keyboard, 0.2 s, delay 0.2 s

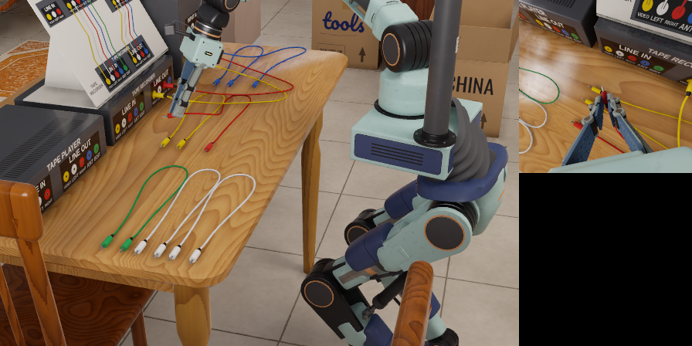R -200 734 1705, -39 91 -17, -40 0 92, 11. Base. Camera 1571, -1 47 88, 100 1 0

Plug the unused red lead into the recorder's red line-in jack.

> a23 f7 w7 e13 x11
